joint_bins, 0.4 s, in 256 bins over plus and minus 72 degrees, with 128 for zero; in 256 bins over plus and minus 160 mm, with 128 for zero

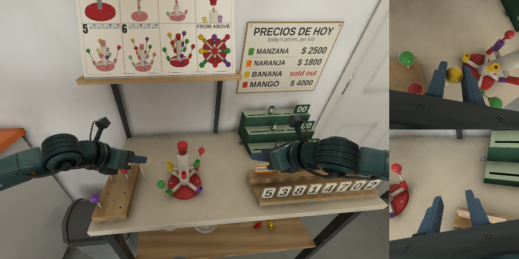R joints 88 79 -101 130 -135 40 50, 474 -246 136, 71 29 -64, 38 -93 0, 37. L joints 67 60 -75 120 -118 46 38, 495 138 126, 54 -50 -68, -51 -83 21, 24. Torso joints 373. Base. Head -5 35. Camera 117 -7 498, 81 -7 -58, -8 -100 0

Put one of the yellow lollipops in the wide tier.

128 128 128 128 128 128 128 85 131 104 129 106 132 132 130 45 128 128 128 128 128 128
